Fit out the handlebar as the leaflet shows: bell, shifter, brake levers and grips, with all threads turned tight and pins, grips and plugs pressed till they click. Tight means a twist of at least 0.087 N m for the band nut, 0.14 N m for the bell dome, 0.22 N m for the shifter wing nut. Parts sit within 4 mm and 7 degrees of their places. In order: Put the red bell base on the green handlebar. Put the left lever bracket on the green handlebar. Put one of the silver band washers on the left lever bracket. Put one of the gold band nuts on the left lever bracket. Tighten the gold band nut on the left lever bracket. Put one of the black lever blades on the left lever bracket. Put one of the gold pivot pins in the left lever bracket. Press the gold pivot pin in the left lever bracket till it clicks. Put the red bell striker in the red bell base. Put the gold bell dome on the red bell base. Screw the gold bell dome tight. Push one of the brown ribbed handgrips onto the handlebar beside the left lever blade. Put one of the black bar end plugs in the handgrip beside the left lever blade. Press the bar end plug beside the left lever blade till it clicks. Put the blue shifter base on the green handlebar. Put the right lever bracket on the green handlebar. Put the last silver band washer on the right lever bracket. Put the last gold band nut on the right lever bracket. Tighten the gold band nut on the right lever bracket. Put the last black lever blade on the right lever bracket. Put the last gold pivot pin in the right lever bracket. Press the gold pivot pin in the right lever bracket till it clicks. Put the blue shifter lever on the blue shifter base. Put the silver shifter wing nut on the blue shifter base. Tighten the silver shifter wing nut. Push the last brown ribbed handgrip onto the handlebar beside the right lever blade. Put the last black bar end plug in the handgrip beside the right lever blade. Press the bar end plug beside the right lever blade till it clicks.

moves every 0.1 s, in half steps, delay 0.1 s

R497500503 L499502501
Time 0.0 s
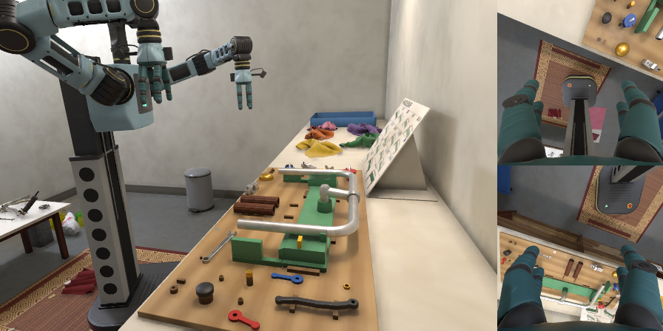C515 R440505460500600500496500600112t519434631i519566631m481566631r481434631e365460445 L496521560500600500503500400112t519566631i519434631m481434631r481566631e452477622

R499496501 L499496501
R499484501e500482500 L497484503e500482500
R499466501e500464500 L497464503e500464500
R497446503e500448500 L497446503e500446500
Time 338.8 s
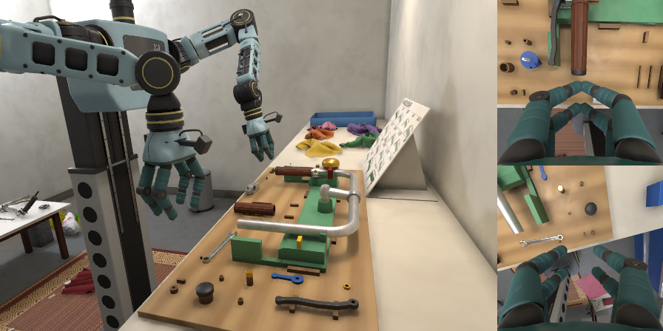C515 R465548377500600500444500417036t519474631i519526631m481526631r481474631e391476368 L512560500524597492468500405000t519507627i519497626m481496626r481506627e500451556

Lt500486492i500521485m500522485r500478485
Lt500492496i500513492m500514492r500486492
Lt500498499i500504497m500505497r500495497
Lt500504502i500495502m500496502r500504502
Lt500504502i500494502m500495502r500505502
Lm500496502
Lt500492497i500511495m500511495r500488495
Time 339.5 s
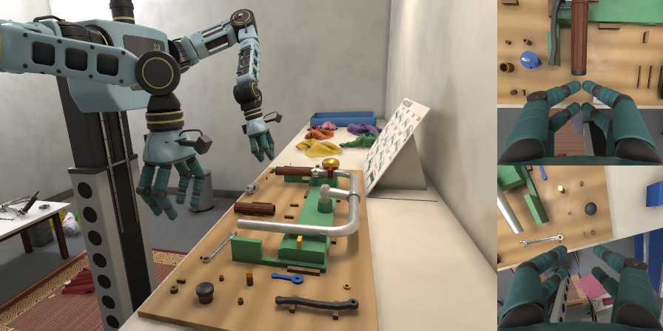C515 R465548377500600500444500417036t519474631i519526631m481526631r481474631e391476368 L512560500524597492468500405002t519511629i519493628m481492628r481510628e500451556

Lt500479488i500528481m500528481r500471481
Lt500473482i500536470m500535469r500464470
Lt500479487i500529478m500529477r500471478
Lt500485492i500521486m500521485r500479486
Lt500492496i500512493m500513492r500487492
Lt500498499i500504498m500504498r500496498
Lt500504502i500495503m500495502r500505502
Lt500504502i500495503m500495502r500505502
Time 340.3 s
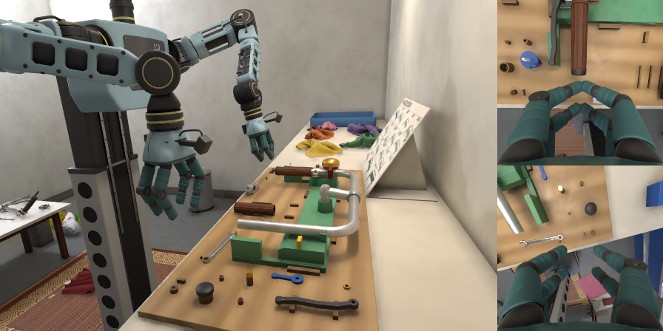C515 R465548377500600500444500417036t519474631i519526631m481526631r481474631e391476368 L512560500524597492468500405000t519508628i519497626m481495627r481507627e500451556

hold
Lt500491496i500511494m500511494r500488494
Lt500479488i500528480m500528481r500471481
Lt500473482i500535469m500536470r500464470
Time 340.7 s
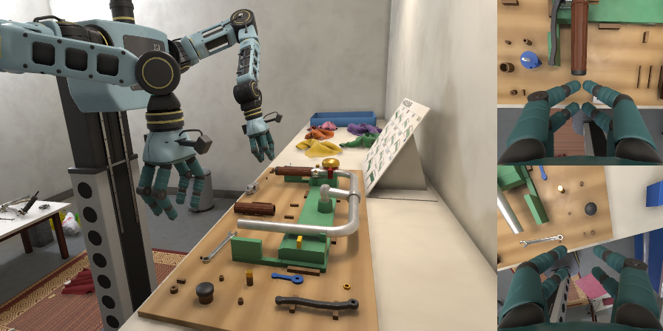C515 R465548377500600500444500417036t519474631i519526631m481526631r481474631e391476368 L512560500524597492468500405000t519509629i519495628m481493628r481508628e500451556

Lt500480487i500528477m500529478r500471478
Lt500486492i500520486m500521486r500479486
Lt500492496i500512493m500513493r500487493
Lt500498499i500503498m500504498r500496498
Lt500505503i500494503m500495503r500505503
L497494503t500504502m500495502r500505502
L497484503500500497500i500496502
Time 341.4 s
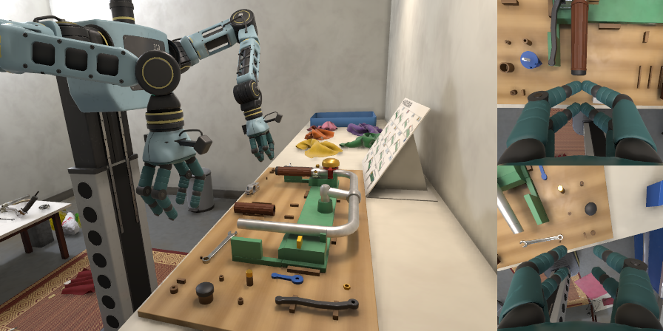C515 R465548377500600500444500417036t519474631i519526631m481526631r481474631e391476368 L512560500524597492468500405000t519510629i519494627m481493628r481509628e500451556

L497462503498500491500t500488493i500516490m500517490r500483490
L497440503496500487500t500476485i500532475m500532476r500467476
L497422503495500483500t500475483i500534470m500534471r500465471
L497412503494500481500t500482489i500526480m500526480r500473480
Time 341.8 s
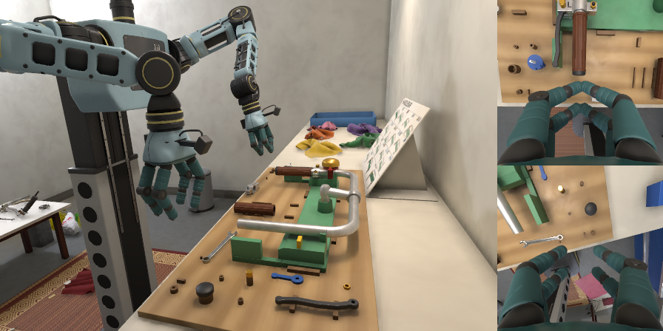C515 R465548377500600500444500417036t519474631i519526631m481526631r481474631e391476368 L512553501529595491468500405000t519507627i519497626m481496626r481506626e498447558

L496420501495500483500t500488494i500518488m500519488r500481488
L499436501496500487500t500494498i500509495m500510495r500490495
L499458501498500491500t500501501i500501500m500501500r500499500
Lt500505502i500494503m500495502r500506502
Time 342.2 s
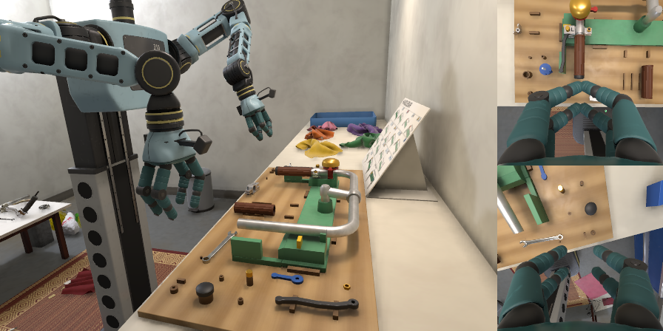C515 R465548377500600500444500417036t519474631i519526631m481526631r481474631e391476368 L512541501537592488468500405000t519508628i519497626m481495627r481506627e493440564

Lt500504502m500495502r500505502
hold
Lt500488494i500516491m500517491r500483491
Lt500476485i500532476m500532476r500467476
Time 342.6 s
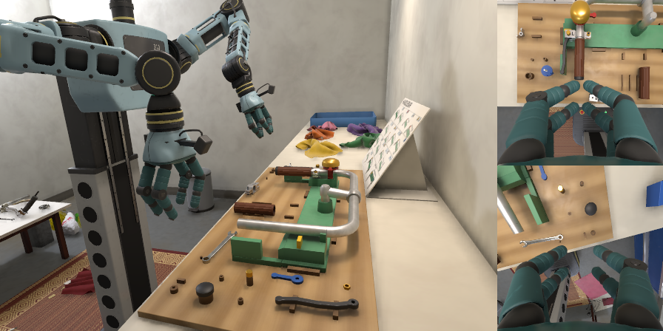C515 R465548377500600500444500417036t519474631i519526631m481526631r481474631e391476368 L512539501538592488468500405003t519511630i519492628m481491629r481510629e492438565

Lt500474482i500534470m500535470r500465470
L497502500t500481488i500526479m500527479r500473479
L495502488493500501500t500487493i500518488m500519487r500481487
L489504470483498505500t500493497i500510494m500511493r500489494
L483504445468494510500t500500501i500501499m500502499r500498499
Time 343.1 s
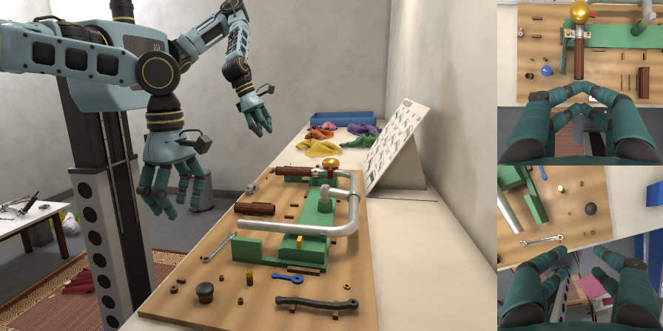C515 R465548377500600500444500417036t519474631i519526631m481526631r481474631e391476368 L512539500538592487468500405000t519507627i519497625m481496626r481506626e492439565

L477498413451490515500t500505503i500494504m500494503r500505503e523550517
L474484383430484521500t500504502i500495503
L475464363412480529500
L480440356396476538500t500489495i500515492m500515492r500485492
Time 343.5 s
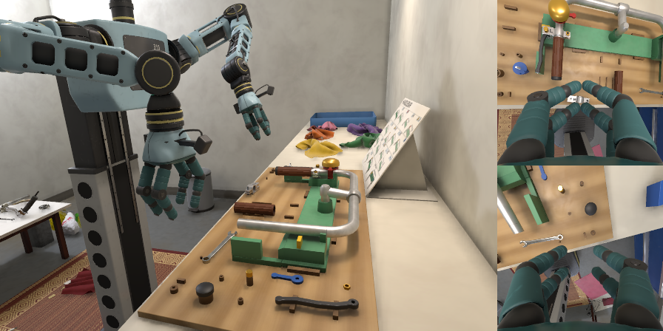C515 R465548377500600500444500417036t519474631i519526631m481526631r481474631e391476368 L509539487533589468474477406002t519511630i519493628m481492628r481509629e495445566

L489414364388474546500t500477486i500531478m500532477r500469478e514616563
L504392388383472556500t500474482i500534470m500535469r500465470e501626572
L525382426384472563500t500481488i500526479m500527479r500473479e485630581
Re501500501 L545384472391476565500t500487493i500518487m500519487r500481487e466630591
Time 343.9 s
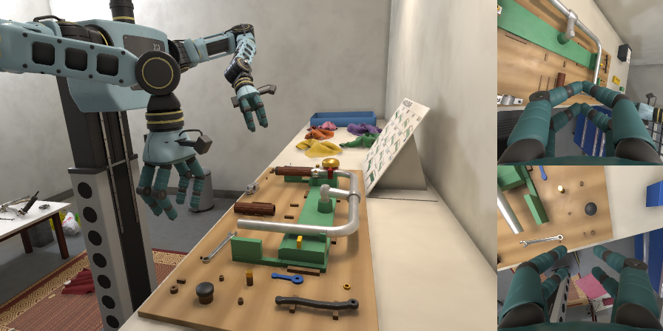C515 R465548377500600500444500417036t519474631i519526631m481526631r481474631e391476368 L506527464523565428497426433000t519507628i519498626m481496626r481505627e498461574

L558398522404484561500t500493497i500510494m500511494r500489494e448618597
L559420568423498549500t500499500i500501499m500502499r500498499e429600600
L546460607450512537500t500505502i500494502m500495502r500506502e418574600
L531516640486520529500i500495502m500495502r500505502e409552594
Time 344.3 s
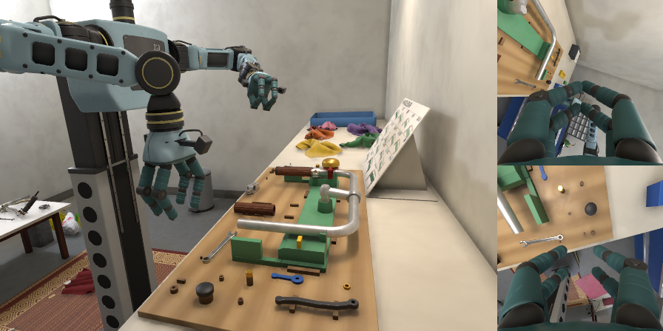C515 R465548377500600500444500417036t519474631i519526631m481526631r481474631e391476368 L513508461516524404531407482000t519508628i519496626m481495627r481507627e492478588

L503564652524534511500t500503501i500496502e417524578
L476598652559552484500t500489494i500515492m500515492r500485492e438496557
L468620654585564463500t500477486i500531478m500531478r500469478e459480538
L481630672604564454500t500474482i500534470m500535470r500465470
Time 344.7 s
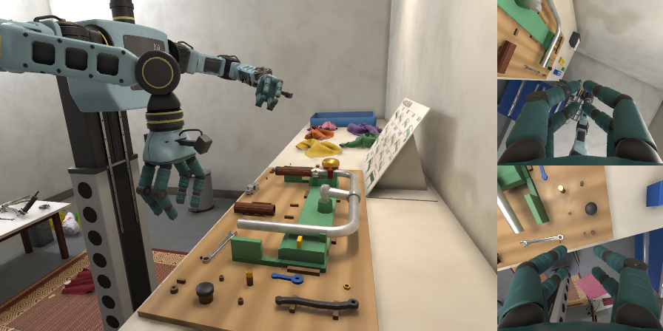C515 R465548377500600500444500417036t519474631i519526631m481526631r481474631e391476368 L515512482499526403535410475000t519509629i519495627m481494627r481508627e479484601

L508624696615554454500t500481489i500526480m500527480r500473480
L533606714618538460500t500487493i500518488m500519487r500481488
L551578719615522465500t500493497i500510494m500511494r500489494
L557550711606510471500t500499501i500501500m500502500r500498500
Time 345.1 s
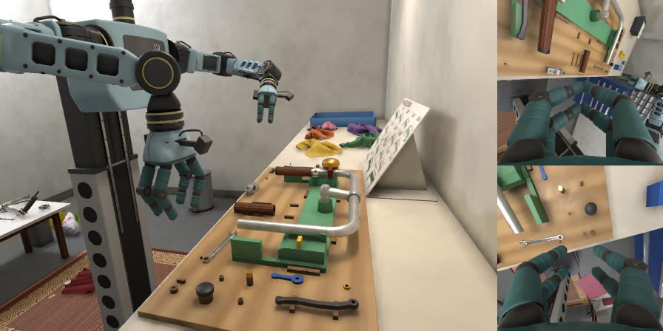C515 R465548377500600500444500417036t519474631i519526631m481526631r481474631e391476368 L513532511485575435500435424000t519507627i519498625m481496626r481506626e474480605

L555524694593500477500t500504503i500494503m500494503r500505503
L547506663579494482500t500504502
L535496628561492487500m500496501
L523494587543494491500t500489494i500515492m500515491r500485492
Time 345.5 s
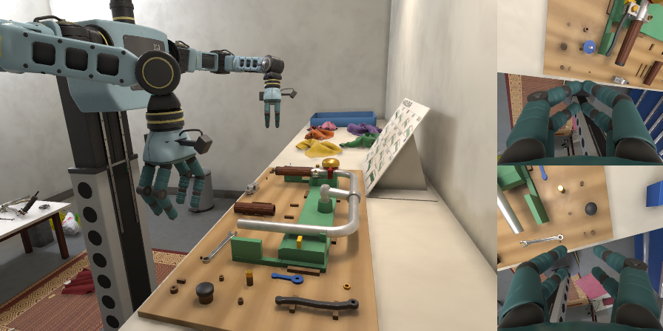C515 R465548377500600500444500417036t519474631i519526631m481526631r481474631e391476368 L522539542495598481491480402001t519511630i519493628m481492629r481510629e471478607

L512496551527496494500t500477486i500531478m500532477r500469478
Lt500474482i500534470m500535470r500465470
Lt500480487i500527478m500528478r500472478
Lt500486492i500520486m500520486r500479486
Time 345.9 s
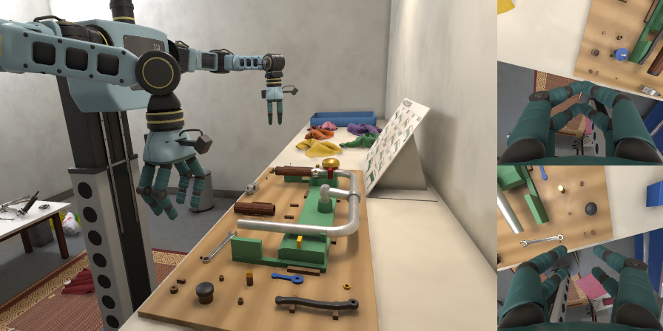C515 R465548377500600500444500417036t519474631i519526631m481526631r481474631e391476368 L525538554499600499494499400000t519507627i519498626m481496626r481506627e471477608

Lt500492496i500511493m500512492r500487492
Lt500498499i500503498m500503498r500496498
Lt500505503i500494503m500494503r500506503
B503504500
Lt500503502m500496502r500504502 B510514500
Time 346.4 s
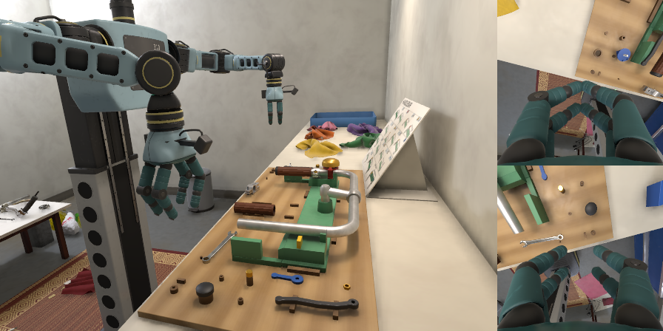C515 R465548377500600500444500417036t519474631i519526631m481526631r481474631e391476368 L525538554500600500494500400000t519509629i519496626m481494627r481508627e471477608

Lt500488494i500516491m500517491r500483491 B519526500
Lt500475485i500532476m500533476r500467476 B527536500
Lt500474481i500534470m500535470r500465470 B531542500
Lt500481488i500525481m500526480r500473480 B532542500
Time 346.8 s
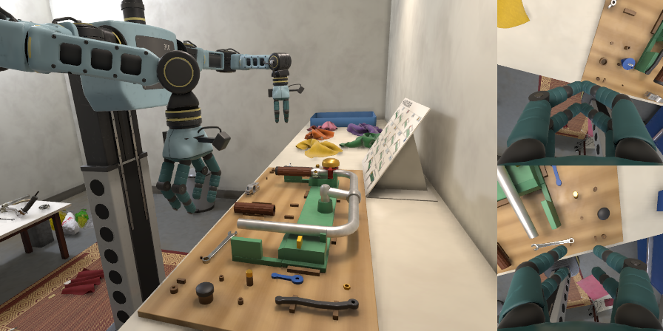C515 R475548384501600500444501417036t519474631i519526631m481526631r481474631e401476375 L535538561500600501494501400000t519507628i519498626m481496627r481506627e481477615

Lt500488493i500517489m500518488r500481488 B528538500
Lt500494497i500509495m500510494r500490494 B521529500
Lt500500501i500499500m500501499r500499499 B513517500
Lt500504502i500493503m500494502r500505502
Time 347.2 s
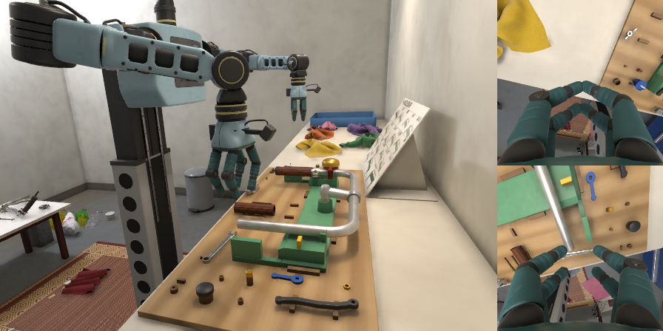C515 R493548396500600500444500417036t519474631i519526631m481526631r481474631e417476387 L553539573499600500494500400000t519508628i519498625m481496627r481506627e497477627

hold
Lt500499499i500501499m500502499r500498499
Lt500485491i500521487m500521487r500479487
Lt500474483i500534473m500535473r500465473
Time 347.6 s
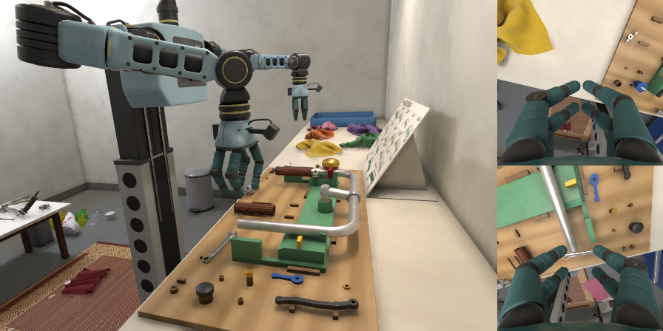C515 R493548396500600500444500417036t519474631i519526631m481526631r481474631e419476388 L553538574500600500494500400002t519511629i519493628m481492628r481510628e499477628

Lt500477485m500531475
Lt500484491i500522484m500523483r500476483
Lt500490495i500514491m500515490r500484490
L497500500t500496499i500506497m500507497r500493497
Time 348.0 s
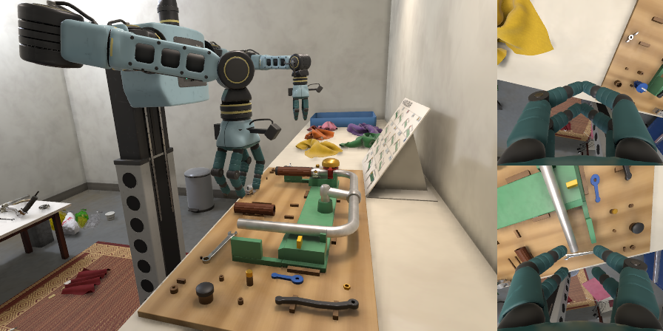C515 R494548397500600500444500417036t519474631i519526631m481526631r481474631e419476388 L554538574500600500494500400000t519507627i519498625m481496626r481506626e499477628

Lt500502502i500497502m500497502r500502502
Lt500504503i500494504m500494503r500505503
Lt500503502i500495503m500495502
Lt500497499i500503499m500504499r500496499
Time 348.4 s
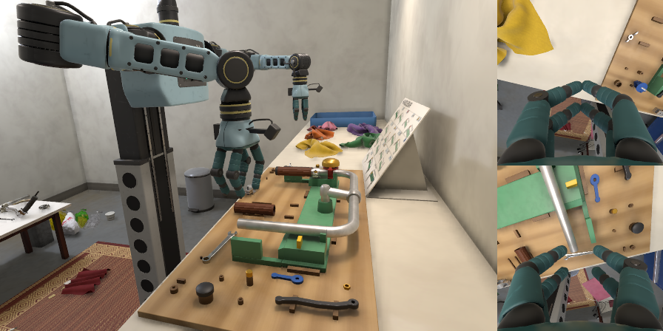C515 R493548397500600500444500417036t519474631i519526631m481526631r481474631e419476388 L554538574500600500494500400000t519510630i519495627m481493628r481509628e499477627

Lt500483491i500522486m500523486r500477486
Lt500473482i500535472m500536472r500464472
Lm500532473
Lt500483490i500524483m500524482r500475482
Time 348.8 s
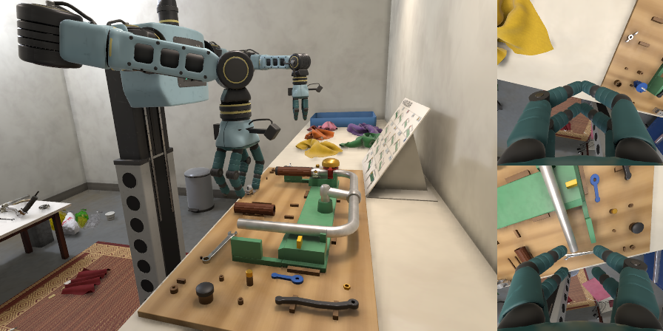C515 R493548397500600500444500417036t519474631i519526631m481526631r481474631e419476388 L554538574500600500494500400000t519508628i519497626m481496627r481507627e499477627

Lt500489494i500516489m500516489r500483489
Lt500495498i500507496m500508496r500492495
Lt500502501i500498501m500498501r500501500
Lt500504502i500494502m500495502r500505502
R500502506t500502500i500498500m500499500r500501500 Li500495502m500495502
R503504519500496500500t500510497i500486496m500486496r500514496 Lt500501500i500498500m500499500r500501500
R511506542500490500500t500502500i500498500m500498500r500502500 Lt500487493i500518489m500518489r500481489
R521510573500482500500t500511497i500484495m500483495r500516495 Lt500475484i500533475m500533475r500466475
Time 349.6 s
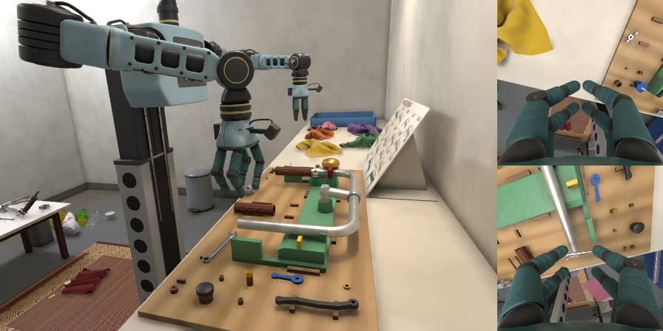C515 R494548397500600500444500417029t519477631i519523630m481523630r481477630e419476388 L554538574500600500494500400003t519511630i519492628m481492628r481510629e499477627

R531514605500474500500t500497501i500504502m500504502r500497502 Lt500476483i500533473m500533472r500467472
R538516628500468500500 Lt500482489i500524482m500525481r500474481
R542516641500466500500 Lt500488494i500516490m500517489r500482489
R542518646501464499500e611500512 Lt500495498i500508496m500509495r500491495
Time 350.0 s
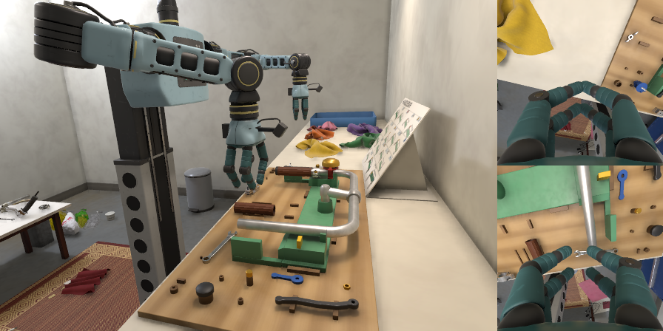C515 R498550411500600500455500411024t519480630i519519630m481519630r481481630e428477388 L554538574500600500494500400000t519507628i519498625m481496626r481506626e499477627

R541516649501464499500i500501500e621502522 Lt500501501i500499501m500499500r500500501
R543516651501464499500 Lt500504502i500493503m500494503r500505503
R543516651501464499500 Li500494503
R543518651501464499500 Lt500501500i500498501m500499501r500501500
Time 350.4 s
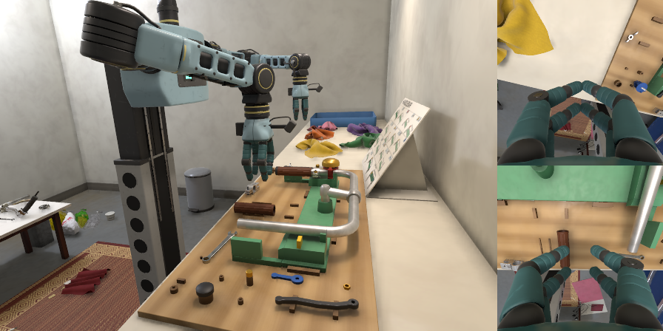C515 R505553434500600499473499404029t519477631i519522631m481522631r481478631e446477390 L554538574500600500494500400000t519510629i519495627m481493627r481508628e499477627

R543518651501464499500 Lt500487493i500518489m500519489r500482489
R543518651501464499500 Lt500475485i500533475m500534475r500467475
R544518652501464499500e618514593 Lt500476483i500533472m500533471r500467472
R544518652501464499500 Lt500482490i500524482m500525481r500475482
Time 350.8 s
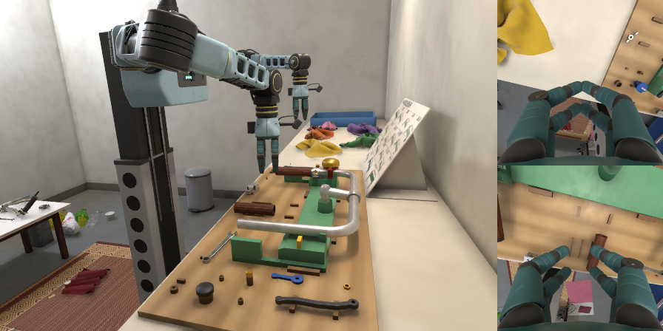C515 R512555458500600499493499400029t519477631i519522631m481522631r481478631e467480400 L554538574500600500494500400000t519507628i519497625m481496626r481506627e499477627

R546516651501464499500 Lt500488494i500516489m500517488r500482489
R544516649501462499500 Lt500495498i500508495m500509495r500491495
R544516649501462499500 Lt500501501i500499501m500499500r500500501
R543518651503462497500 Lt500504503i500494503m500495503r500506503
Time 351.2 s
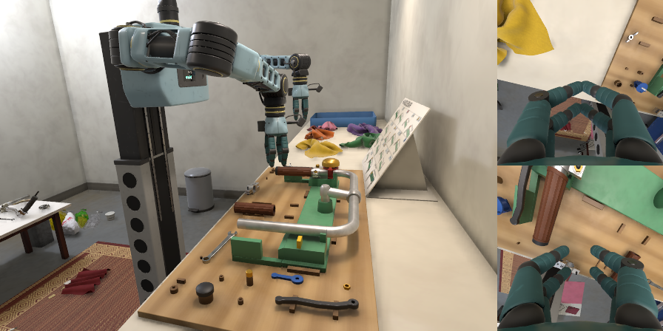C515 R519558482499600499512499401029t519477631i519522631m481522631r481478631e484483418 L554538574500600500494500400000t519508628i519497626m481495626r481506627e499477628

R543520648503464497500 Lt500504502r500505502
R540524642503466497500 Lt500501501i500498501m500499501r500501501
R538526628503470497500 Lt500487492i500518489m500518489r500481489
R530526600503476497500 Lt500475484i500533475m500533474r500466475
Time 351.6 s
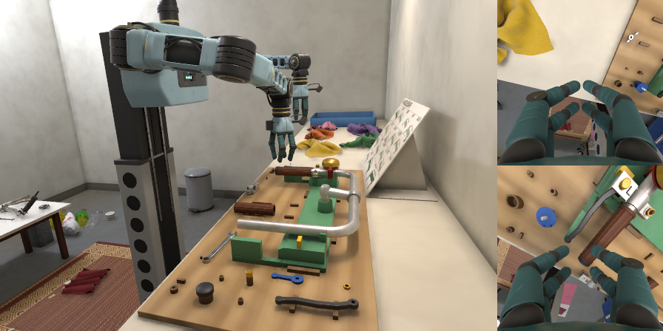C515 R526561506499600499532500405029t519477631i519522631m481522631r481478631e493487440 L554538574500600500494500400003t519511630i519492628m481491629r481511629e499477628

R521520570502482496500 Lt500475483i500533472m500533471r500467472
R511514539 Lt500483489i500524482m500525481r500475481
Lt500489494i500516489m500517489r500482489
R501504504501498499500 Lt500495497i500508495m500509495r500491495
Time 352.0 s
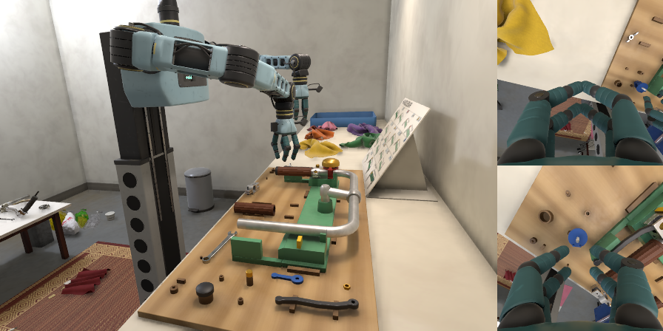C515 R530564519500600500543500410029t519477631i519522631m481522631r481478631e494490455 L554538574500600500494500400000t519507628i519498625m481496626r481506626e499477627

Lt500501501i500499501m500499500r500501500
Lt500504503i500493504m500495503r500506503
Lt500503502i500494503
Lt500501500i500498501m500499501r500501501
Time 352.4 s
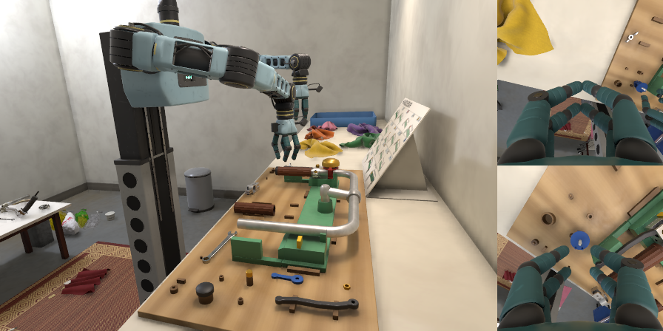C515 R531565520500600500543500410029t519477631i519522631m481522631r481478631e494490455 L554538574500600500494500400000t519510629i519495627m481494627r481508628e499477628

Lt500486493i500518489m500518489r500481489
Lt500475485i500533475m500533475r500466475
Lt500476483i500533472m500533472r500466472
Lt500482489i500525481m500525481r500474481
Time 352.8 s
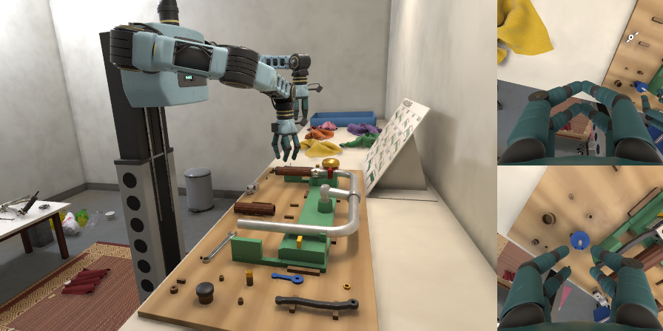C515 R531565520500600500543500410029t519477631i519522631m481522631r481478631e494490455 L554538574500600500494500400000t519507628i519497626m481496626r481506627e499477628

Lt500489494i500517489m500517489r500482489
Lt500495498i500508495m500509495r500491495
Lt500501501i500499500m500499500r500500501
Lt500504502i500494503m500494503r500505502
hold
Lm500497502r500503501
Lt500489495i500515492m500516492r500485492
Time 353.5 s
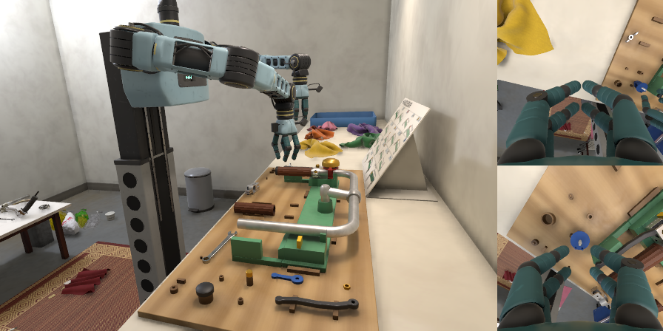C515 R531565520500600500543500410029t519477631i519522631m481522631r481478631e494490455 L554538574500600500494500400002t519511630i519493628m481491629r481510629e499477628

Lt500477486i500531477m500532477r500469478
Lt500474482i500534470m500535470r500465471
Lt500481488i500526480m500526479r500473480
Lt500488493i500518488m500518487r500481488
Lt500494497i500509495m500510494r500490495
Lt500500501i500501500m500501500r500499500
Lt500504502i500494503m500495502r500506503
hold
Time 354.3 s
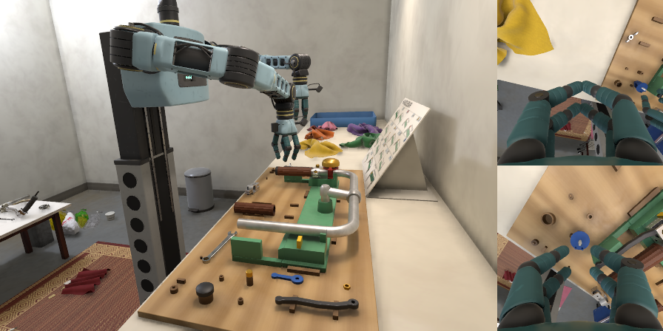C515 R531565520500600500543500410029t519477631i519522631m481522631r481478631e494490455 L554538574500600500494500400000t519508628i519497626m481495627r481507627e499477628

hold
Lt500492497i500510495m500510495r500489495
Lt500480489i500527482m500527482r500472482
Lt500473481i500536469m500537469r500463469
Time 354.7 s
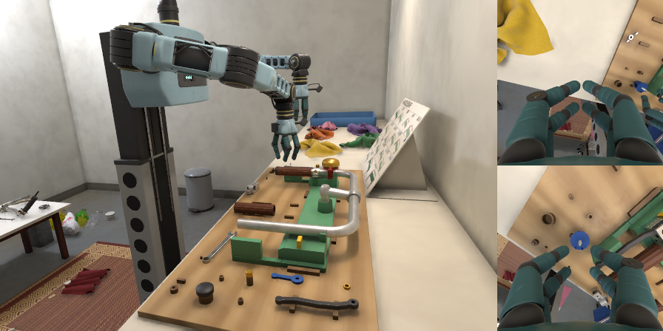C515 R531565520500600500543500410029t519477631i519522631m481522631r481478631e494490455 L554538574500600500494500400000t519510629i519494628m481493628r481509628e499477628

Lt500479486i500529477m500530477r500470477
Lt500485491i500522485m500522485r500477484
Lt500491496i500514492m500514492r500485491
Lt500497499i500505498m500505498r500494497
Lt500504502i500495502m500495502r500504502
Lt500504502i500495502m500495502r500504502
hold
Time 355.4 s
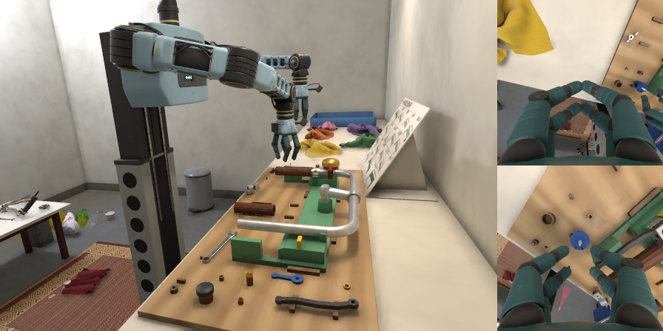C515 R531565520500600500543500410029t519477631i519522631m481522631r481478631e494490455 L554538574500600500494500400000t519510629i519495627m481494628r481508628e499477628

Lt500493497i500509496m500510496r500490496
Lt500480489i500526483m500527483r500473483
Lt500472481i500536469m500535469r500464469
Lt500478486i500529477m500529476r500470476
